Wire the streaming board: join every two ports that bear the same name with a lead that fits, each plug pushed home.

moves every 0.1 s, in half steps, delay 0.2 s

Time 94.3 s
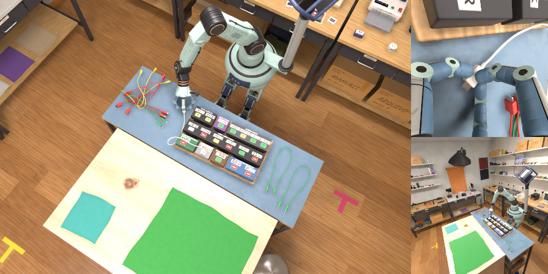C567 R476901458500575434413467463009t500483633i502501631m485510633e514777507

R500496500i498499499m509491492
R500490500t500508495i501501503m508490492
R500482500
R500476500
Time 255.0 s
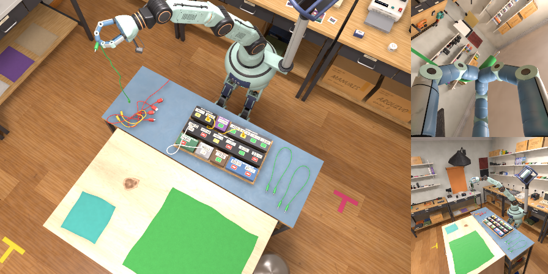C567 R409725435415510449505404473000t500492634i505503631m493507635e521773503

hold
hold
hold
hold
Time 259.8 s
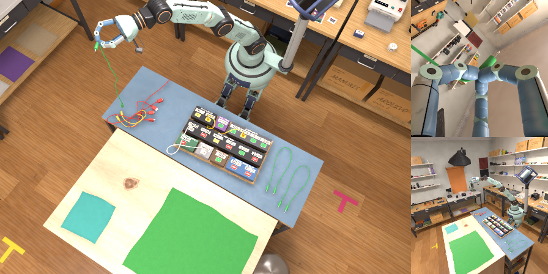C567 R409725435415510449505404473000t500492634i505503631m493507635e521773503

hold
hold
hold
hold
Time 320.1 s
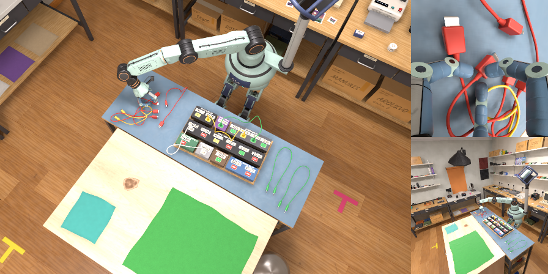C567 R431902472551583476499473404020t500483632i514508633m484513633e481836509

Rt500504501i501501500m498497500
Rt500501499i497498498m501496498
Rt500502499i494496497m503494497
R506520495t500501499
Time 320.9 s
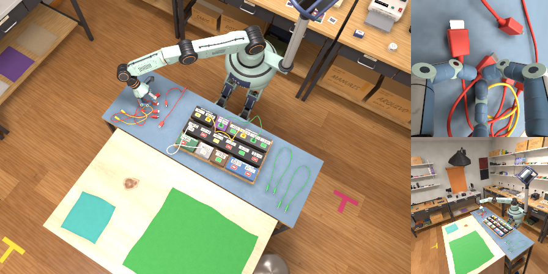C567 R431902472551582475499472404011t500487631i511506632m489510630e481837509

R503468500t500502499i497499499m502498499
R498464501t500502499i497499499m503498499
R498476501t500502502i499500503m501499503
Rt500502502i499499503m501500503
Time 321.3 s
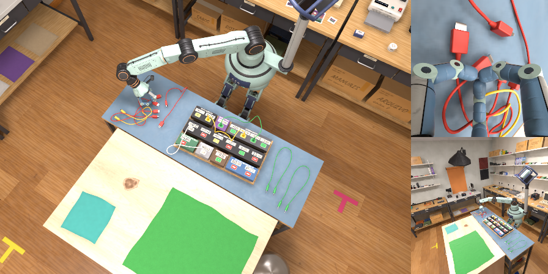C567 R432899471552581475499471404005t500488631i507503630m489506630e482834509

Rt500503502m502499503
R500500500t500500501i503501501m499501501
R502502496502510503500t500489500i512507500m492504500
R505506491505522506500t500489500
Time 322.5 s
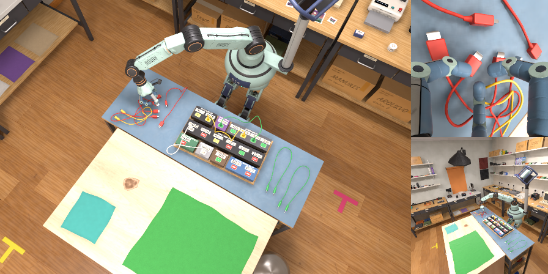C567 R433897468533588467470477407024t500480632i517510633m483510633e489808508

R490464510
R495484504
R498498501500500500500
R500502500
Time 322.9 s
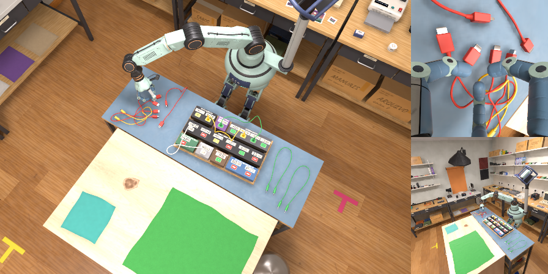C567 R431889471533588467470477408024t500480632i517510633m483510633e490806510

hold
hold
R497494502499496498500
R491488507498492497500
R486496511495488497500
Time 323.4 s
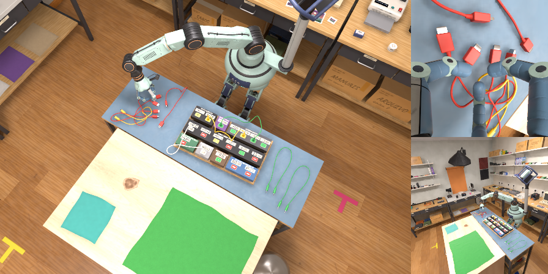C567 R431890471533588467470477408024t500480632i517510633m483510633e490806510

R484510512492482493500
R489522509494482492500
R494528505497486492500
R498520501496492495500
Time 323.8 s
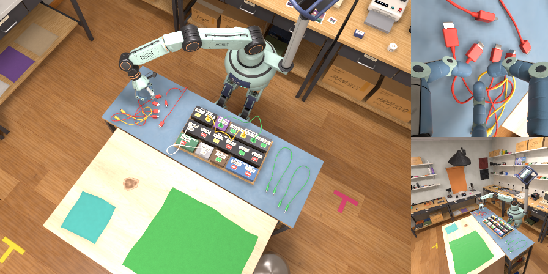C567 R429889473539586467478474406024t500480632i517510633m483510633e486814511

hold
hold
hold
R512518493500500497500
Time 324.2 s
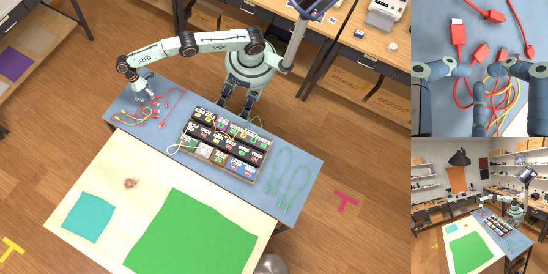C567 R428893473544584468483473405024t500480632i517510633m483510633e483823512

R520536487499500496500
R520544487498500497500
R514542492498500497500
R506534495
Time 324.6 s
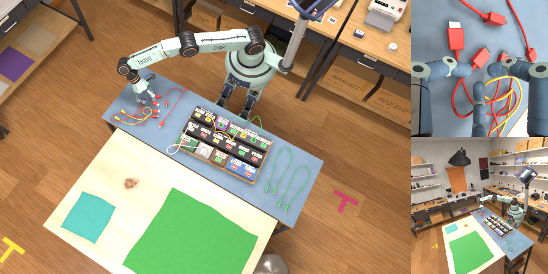C567 R430896472545583468483473405024t500480632i517510633m483510633e483823511

R503522498
R502518499t500504501i496497500m503498500
hold
Rt500503502i496497500
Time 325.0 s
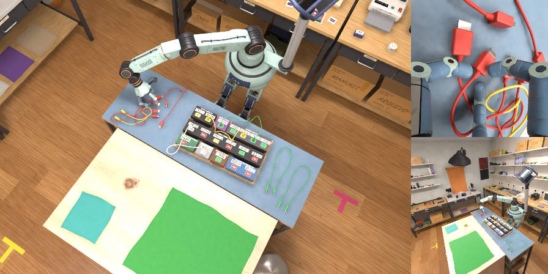C567 R432902471546582467482472406022t500481631i517510633m484510632e483825510

Rt500503502i495497500m503496501
Rt500503501i499500500
Rt500504501i501501500m503496501
Rt500504501m503496500
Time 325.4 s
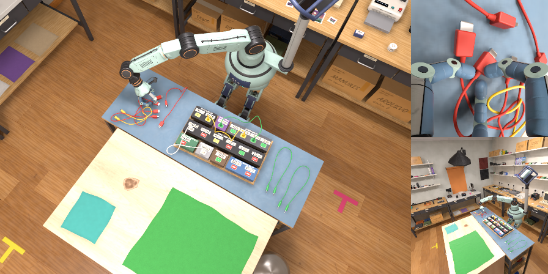C567 R432902471546583468482473405014t500485632i513507633m488509632e483825510

Rt500504501m503496500
Rt500504501m503496500
Rt500499501i499499500m499498500
Rt500503498i494496496m504495496
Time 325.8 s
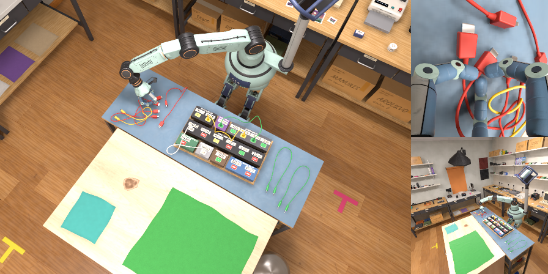C567 R432902471546583467482473405008t500490632i514508633m492507633e483825510

hold
R502510496
R502502496t500504498i495497498m505495496
R502490496
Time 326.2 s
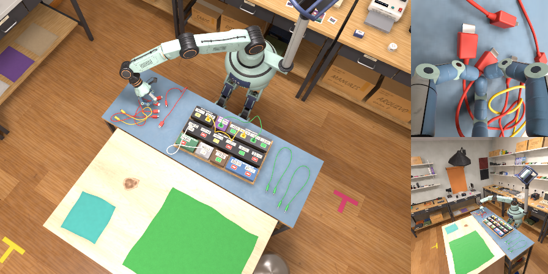C567 R432902471546582467482472406006t500490632i512507631m493506632e483825510

R502480496t500505497i495497498m506494495
R500472497m507494494
R500464500t500506496i497498498m508493493
R500462500t500505497i499500500m506494495
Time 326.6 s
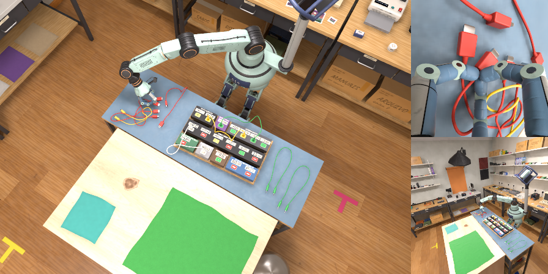C567 R432900470546582467482472406002t500491632i508504629m493506633e483824510

R500476500t500506497i497499499m508493494
Rt500507496i496498498m509492493
Rt500508495i495497497m510492492
hold
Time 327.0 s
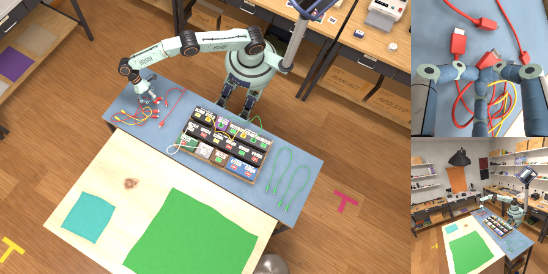C567 R432894470546582467482472406001t500491632i507504629m493506633e484820510

R500496497500498500500
R500478477498496504500t500508495i495497497m510491491
R501456456497492510500
R502434440498490517500
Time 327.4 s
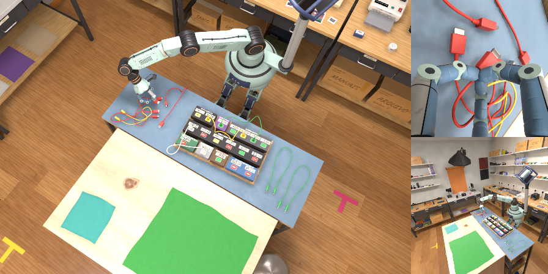C567 R432893470547582467483472406001t500491632i507503629m493507633e484820510

R499420434499490521500
R499412440500494526500
R498406448501498527500
R497398467503502530500
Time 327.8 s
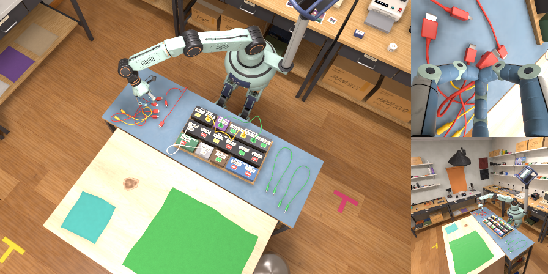C567 R432881459539586469492469405001t500492633i506503630m493507633e489813505

R492396483505504532500
R484394500505508532500
R479398509505510532500
R472398517503512533500
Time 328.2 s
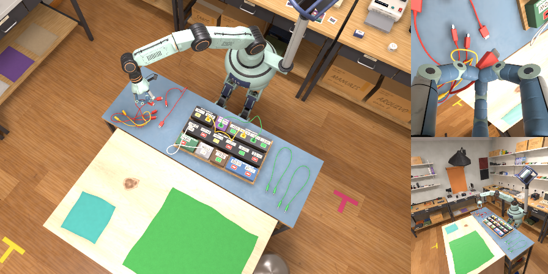C567 R431859451519594471499470405001t500492633i506503630m493507633e499796502

R469400519503512533500
R466402522502512534500
R464402523502512534500
R466402522502514534500t500509494i494497496m512491490
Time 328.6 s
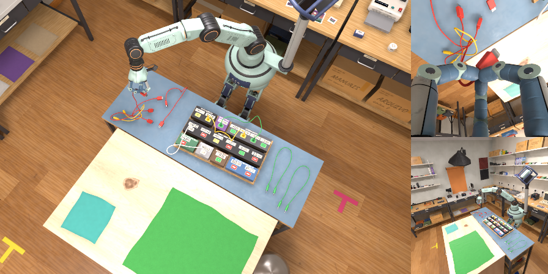C567 R424838454494596472497472404001t500492633i506503630m493507633e508784504

R466402519500514536500m511491491
R472400517500512536500i493496495m512490489
R478398514501510537500t500511492i492495493m514489487
R487396505501508537500t500512491i490495492m515488486
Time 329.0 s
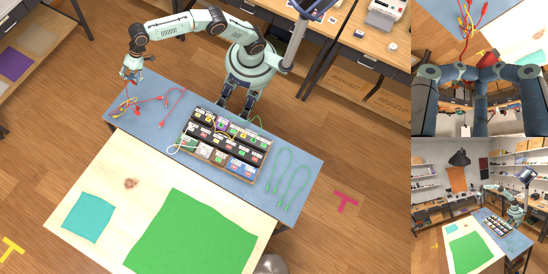C567 R416816459467591475495472404001t500492633i506503630m494507634e515776507

R495394497498508537500
R502396486497506535500
R504398476496502534500
R507400467495500532500
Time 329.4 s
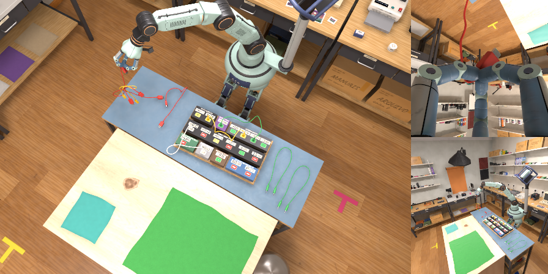C567 R412793460443579477497470405000t500492633i506503630m494507634e524769509

R512404460495498532500
R514408453495496532500
R514414446493494531500
R518418435491492530500
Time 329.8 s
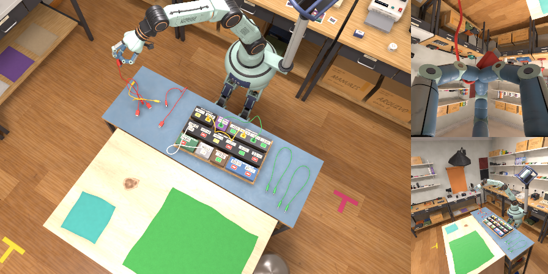C567 R414771454426562475504467406000t500492633i506503630m494507634e530766508

R519430430491492527500t500511492i491495493m514489487
R518452438494494522500i490495492m515488486
R511476453497494515500
R506488475497496510500
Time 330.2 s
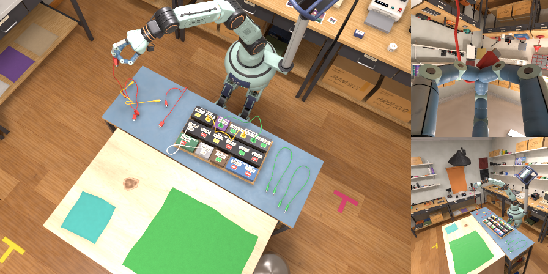C567 R417753441416543468516464408000t500492633i506503630m494507634e533765505

R502496493t500512491
hold
hold
hold
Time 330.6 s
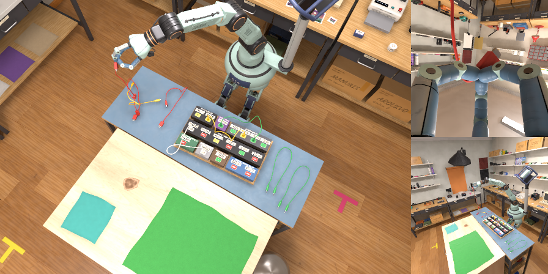C567 R419750434413536466521464409000t500492633i506503630m494507634e534766503

hold
R500500500
hold
hold
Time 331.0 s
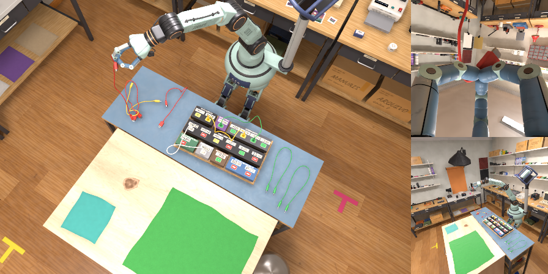C567 R419750434413536466521464409000t500492633i506503630m494507634e534765503

hold
hold
hold
hold
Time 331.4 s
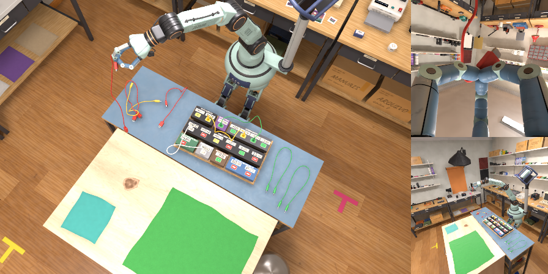C567 R419750434413536466521464409000t500492633i506503630m494507634e534765503

hold
hold
hold
hold
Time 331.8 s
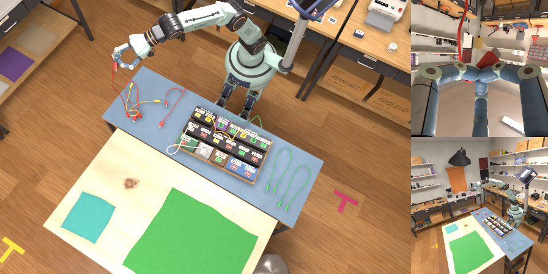C567 R419750434413536466521464409000t500492633i506503630m494507634e534765503

hold
hold
hold
hold
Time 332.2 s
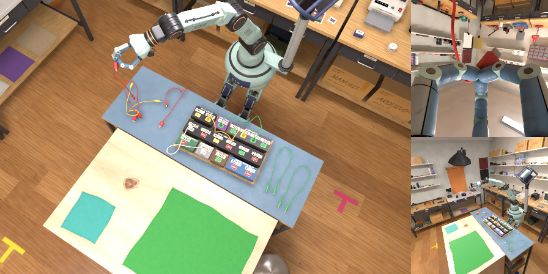C567 R419750434413536466521464409000t500492633i506503630m494507634e534765503

hold
hold
hold
hold
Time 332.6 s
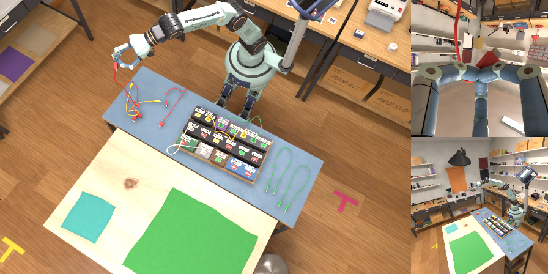C567 R419750434413536466521464409000t500492633i506503630m494507634e534765503

hold
hold
hold
hold
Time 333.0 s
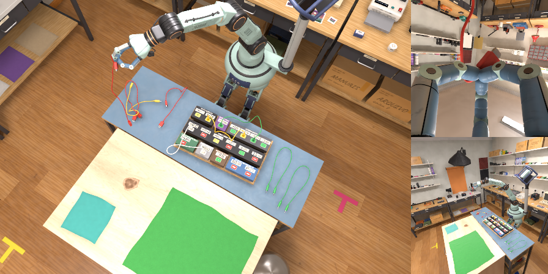C567 R419750434413536466521464409000t500492633i506503630m494507634e534765503

hold
hold
hold
hold
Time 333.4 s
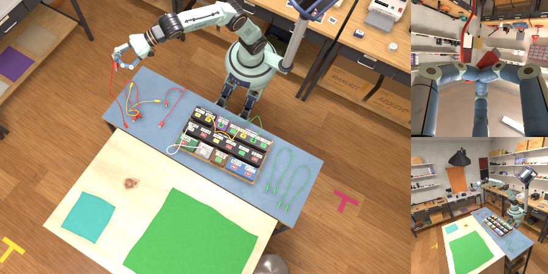C567 R419750434413536466521464409000t500492633i506503630m494507634e534765503

hold
hold
hold
hold
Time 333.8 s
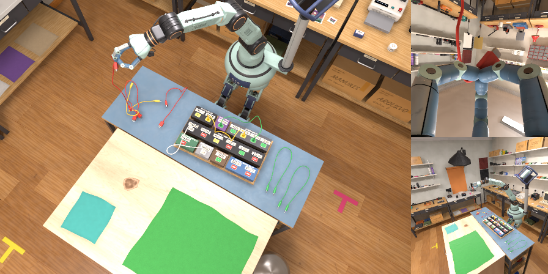C567 R419750434413536466521464409000t500492633i506503630m494507634e534765503

hold
hold
hold
hold
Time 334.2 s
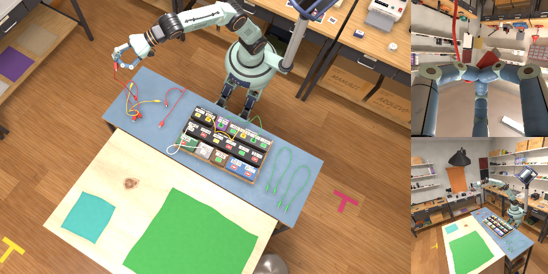C567 R419750434413536466521464409000t500492633i506503630m494507634e534765503

hold
hold
hold
hold
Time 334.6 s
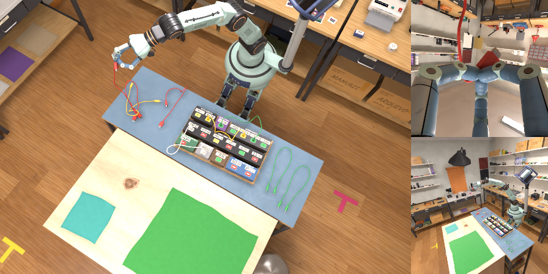C567 R419750434413536466521464409000t500492633i506503630m494507634e534765503

hold
hold
hold
hold
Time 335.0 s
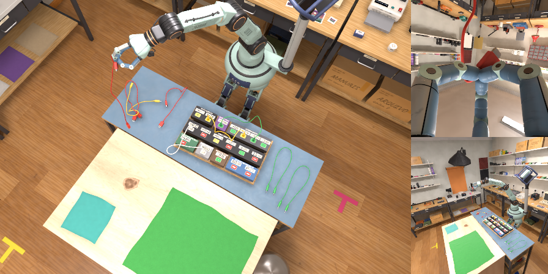C567 R419750434413536466521464409000t500492633i506503630m494507634e534765503

hold
hold
hold
hold
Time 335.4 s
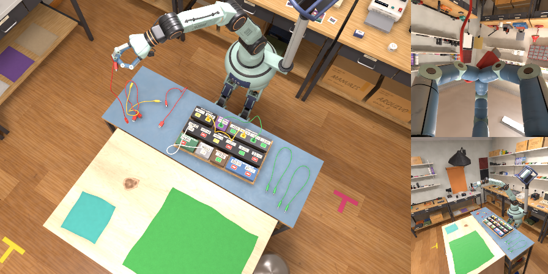C567 R419750434413536466521464409000t500492633i506503630m494507634e534765503

hold
hold
hold
hold
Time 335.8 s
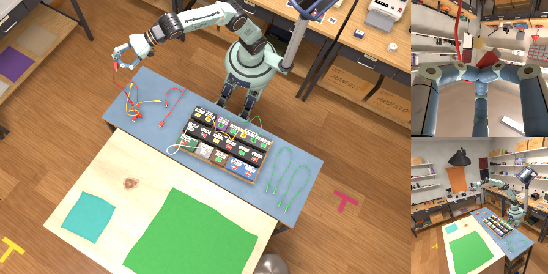C567 R419750434413536466521464409000t500492633i506503630m494507634e534765503

hold
hold
hold
hold
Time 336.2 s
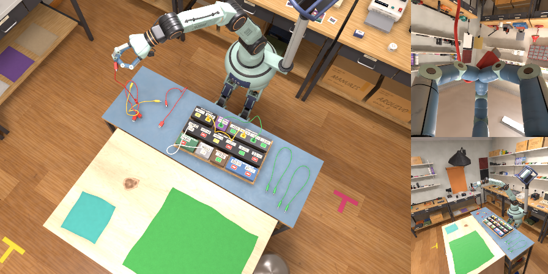C567 R419750434413536466521464409000t500492633i506503630m494507634e534765503

hold
hold
hold
hold
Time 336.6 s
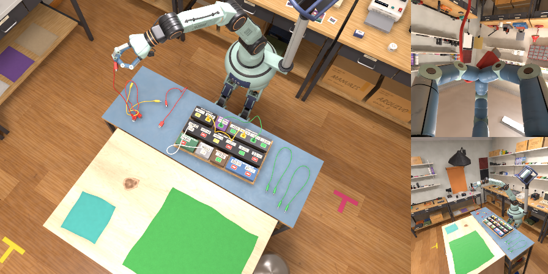C567 R419750434413536466521464409000t500492633i506503630m494507634e534765503

hold
hold
hold
hold
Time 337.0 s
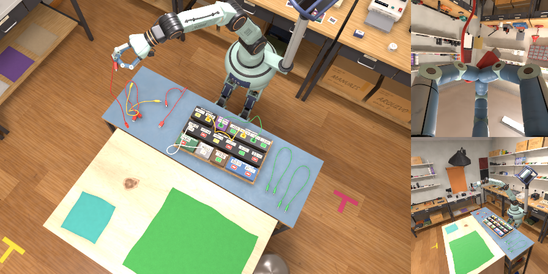C567 R419750434413536466521464409000t500492633i506503630m494507634e534765503

hold
hold
hold
hold
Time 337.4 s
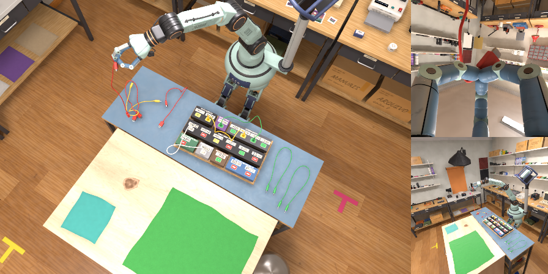C567 R419750434413536466521464409000t500492633i506503630m494507634e534765503

hold
hold
hold
hold
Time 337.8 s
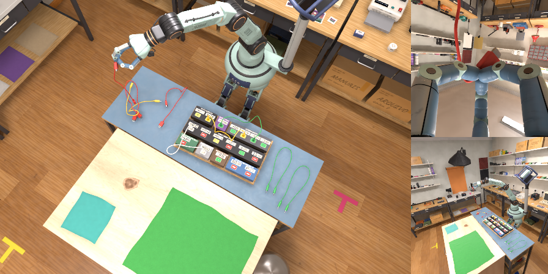C567 R419750434413536466521464409000t500492633i506503630m494507634e534765503

hold
hold
hold
hold
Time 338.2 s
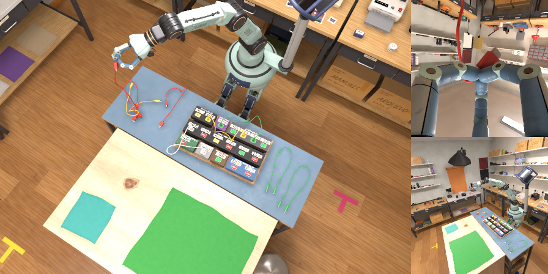C567 R419750434413536466521464409000t500492633i506503630m494507634e534765503

hold
hold
hold
hold
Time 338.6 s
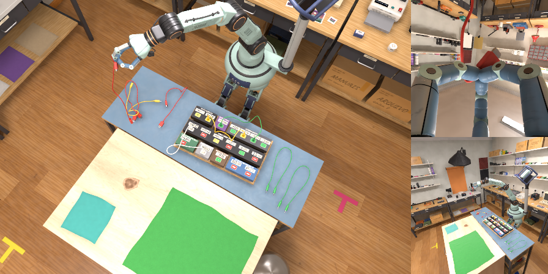C567 R419750434413536466521464409000t500492633i506503630m494507634e534765503

hold
hold
hold
hold
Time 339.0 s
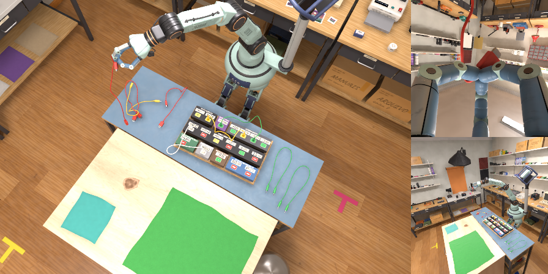C567 R419750434413536466521464409000t500492633i506503630m494507634e534765503

hold
hold
hold
hold
